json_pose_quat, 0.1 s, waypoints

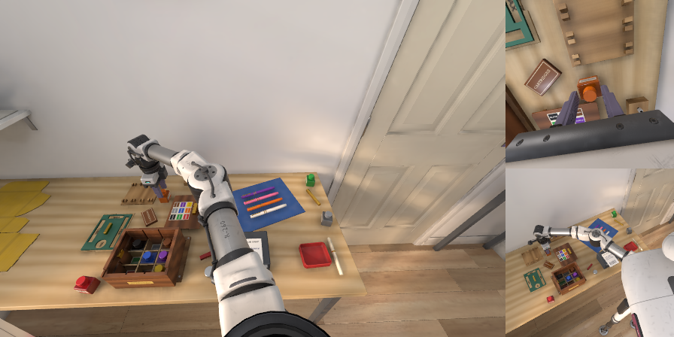R 664 550 57, 1 0 -100, 94 35 1, 42. Base. Camera 251 25 655, 72 22 -65, 30 -96 0
{"arm": {"position": [0.664, 0.550, 0.057], "rotation": [0.004, 0.572, 0.820, 0.002], "gripper": 0.042}, "base": [0.000, 0.000, 0.000]}

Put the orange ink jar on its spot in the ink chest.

{"arm": {"position": [0.665, 0.548, 0.053]}}
